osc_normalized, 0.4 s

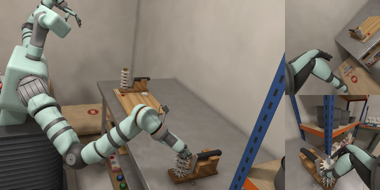R 595 -608 127, 63 16 -76, 24 -97 0, 28, tips 13 12 105, 13 67 105, 6 37 62. L 330 453 374, 0 0 -100, -100 0 0, 81, tips 13 10 103, 18 -89 104, 3 -89 105. Base. Camera 175 -1086 619, 39 82 -43, 92 -38 11

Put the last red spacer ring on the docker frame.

[-0.263, 0.116, 0.196, -0.001, -0.001, 0.012, 0.31, 0.000, 0.000, 0.000, 0.000, 0.000, 0.000, 0.000, 0.000, 0.000, 0.000, 0.000, 0.000, 0.000, 0.000, 0.000, -1.00, 0.000, 0.000, 0.000, 0.000, 0.000, 0.000, 0.000, 0.000, 0.000, 0.000, 0.000, 0.000]
